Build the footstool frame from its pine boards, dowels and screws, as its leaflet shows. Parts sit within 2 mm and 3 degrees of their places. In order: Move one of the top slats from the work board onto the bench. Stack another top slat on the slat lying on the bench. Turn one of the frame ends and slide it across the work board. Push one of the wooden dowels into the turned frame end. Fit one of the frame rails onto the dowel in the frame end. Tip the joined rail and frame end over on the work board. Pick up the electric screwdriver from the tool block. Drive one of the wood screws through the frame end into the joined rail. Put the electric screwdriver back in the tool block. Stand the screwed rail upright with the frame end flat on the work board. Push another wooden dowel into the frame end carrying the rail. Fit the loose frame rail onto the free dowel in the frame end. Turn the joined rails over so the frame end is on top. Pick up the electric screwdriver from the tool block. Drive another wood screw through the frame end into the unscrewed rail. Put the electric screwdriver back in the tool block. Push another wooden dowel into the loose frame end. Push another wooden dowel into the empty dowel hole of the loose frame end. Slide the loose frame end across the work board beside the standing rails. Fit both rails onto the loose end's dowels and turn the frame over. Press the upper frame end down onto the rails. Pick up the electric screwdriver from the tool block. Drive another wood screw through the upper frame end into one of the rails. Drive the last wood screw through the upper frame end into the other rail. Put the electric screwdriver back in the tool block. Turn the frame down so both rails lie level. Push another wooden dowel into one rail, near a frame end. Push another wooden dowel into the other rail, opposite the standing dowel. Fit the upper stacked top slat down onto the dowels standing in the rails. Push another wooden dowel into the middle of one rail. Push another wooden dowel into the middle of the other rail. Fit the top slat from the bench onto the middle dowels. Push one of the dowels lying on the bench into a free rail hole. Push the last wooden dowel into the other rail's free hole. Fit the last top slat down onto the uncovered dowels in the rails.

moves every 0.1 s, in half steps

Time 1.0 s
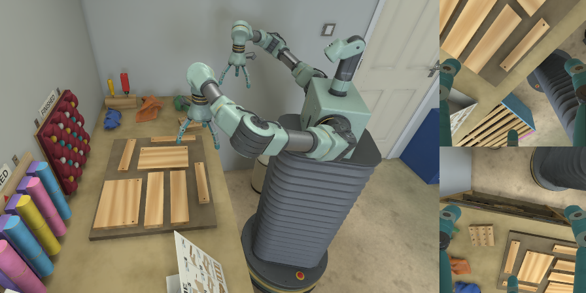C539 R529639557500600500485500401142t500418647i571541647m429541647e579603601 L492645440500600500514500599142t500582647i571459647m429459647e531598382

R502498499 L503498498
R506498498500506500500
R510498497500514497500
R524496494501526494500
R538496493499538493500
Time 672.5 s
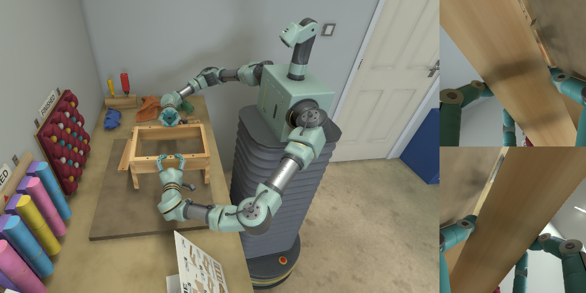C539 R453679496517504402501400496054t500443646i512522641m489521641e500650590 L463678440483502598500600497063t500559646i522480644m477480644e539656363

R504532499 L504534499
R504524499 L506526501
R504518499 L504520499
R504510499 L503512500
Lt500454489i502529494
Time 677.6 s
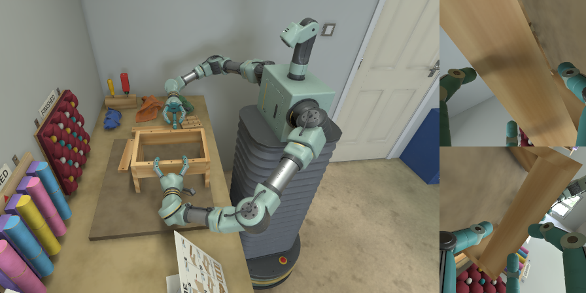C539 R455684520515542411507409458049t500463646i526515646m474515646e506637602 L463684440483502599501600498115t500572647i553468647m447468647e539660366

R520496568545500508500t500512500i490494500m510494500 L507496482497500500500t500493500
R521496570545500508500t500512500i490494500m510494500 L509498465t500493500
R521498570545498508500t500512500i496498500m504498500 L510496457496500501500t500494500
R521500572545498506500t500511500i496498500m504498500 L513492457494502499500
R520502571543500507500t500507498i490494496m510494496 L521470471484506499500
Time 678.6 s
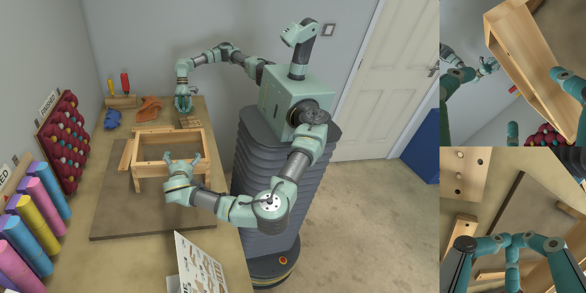C539 R463688554507590457515456411001t500489643i507503642m493503642e519622613 L478669430494542590498590457108t500562647i553468647m446469647e545635351

R520520565545500508500t500493504i509506505m492506505 L587470455425504498500
R518524562543500507500 L582494449424498496500
R516528556541500507500 L575516447422492494500
R514532547538500506500 L570534443421490493500
R513536536534498504500m498501501 L563548441421486490500
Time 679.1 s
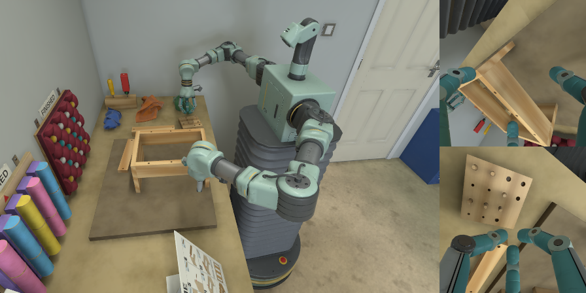C539 R466695567502599486516486402016t500484646i514508646m486508646e522621615 L495672418494586552503552414108t500562647i553468647m446469647e554612345

R511538527528500504500 L556558441425484488500
R508540517522500503500 L545560447430482488500
R505536509515500503500 L534556456437484488500
R502530503 L522540470450488491500
R503522500 L514524482465494494500
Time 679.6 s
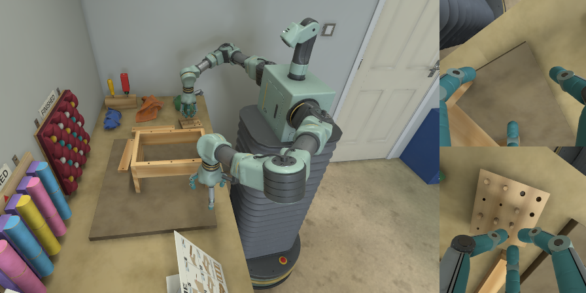C539 R467703571500600499517499401017t500483646i515508646m486508646e520623613 L504684406499600506516506402108t500562647i553468647m446469647e547603350

R502512499 L508510491480498498500
L505502496
hold
hold
R502512499503500500500
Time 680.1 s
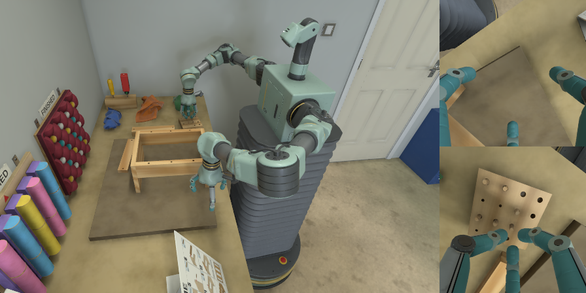C539 R467705571500600499517499401017t500483646i515508646m486508646e520624613 L504685406500600500517500401108t500562647i553468647m446469647e543602352

R502526499
R503540500
R503538500e485506491
R503534500
R502524499
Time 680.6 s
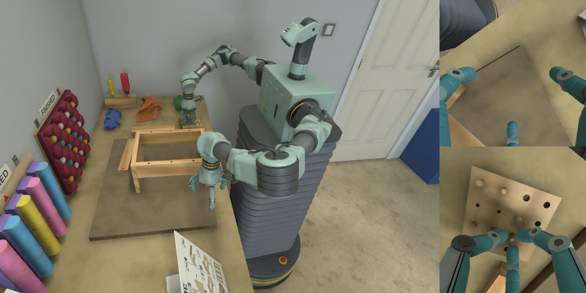C539 R467713571500600501517500401017t500483646i515508646m485508646e518625612 L504685406500600500517500401108t500562647i553468647m446469647e543601352

R502514499
hold
hold
hold
Rt500504500i497498500m503498500
Ri496498500m504498500
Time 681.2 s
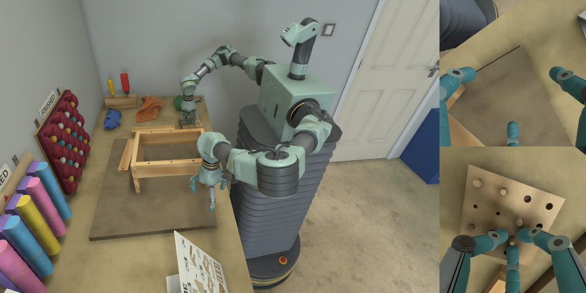C539 R467715571500600501517501401015t500485646i514508646m486508647e517626611 L504685406500600500517500401108t500562647i553468647m446469647e543601352

Rt500505500i496498500
Rt500505500i496498500m504497500
Rt500504500i496498500m504497500
Rt500505500i496498500m504497500
Rt500501500i499500500m501500500
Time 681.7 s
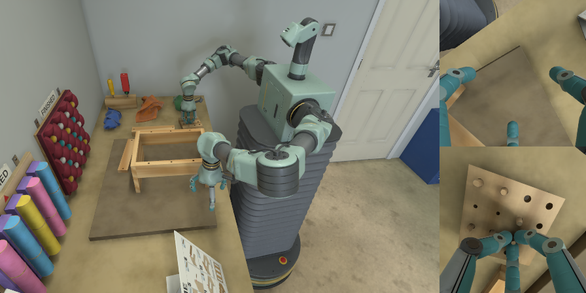C539 R467714571500600501517501401005t500491647i510505647m490505648e517626611 L504685406500600500517500401108t500562647i553468647m446469647e543601352

Rt500503498i495497497m505497497
Rt500506496i491495494m510495494
Rt500507496i490494494m511494494
Rm510495494
hold
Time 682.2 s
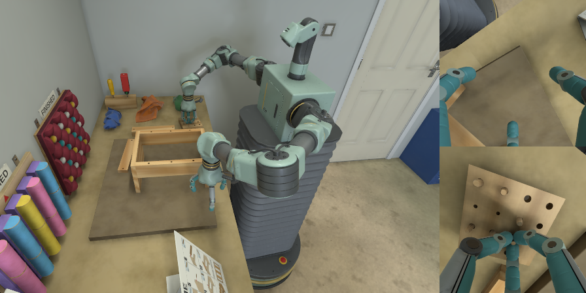C539 R467714571500600501517501401003t500491646i509505646m491505647e517626611 L504685406500600500517500401108t500562647i553468647m446469647e543601352

Ri491495495
hold
hold
R503494498
R503490498t500510495i487493492m513493492
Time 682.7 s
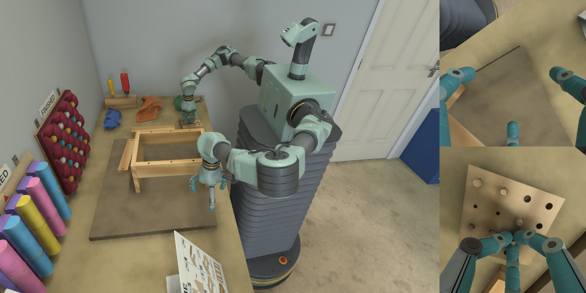C539 R467714571500600501517501401003t500491646i509505646m491505646e517626611 L504685406500600500517500401108t500562647i553468647m446469647e543601352

R502484499t500511494i486492491m514492491
R503480500
R502476499
R503474498
R502474499
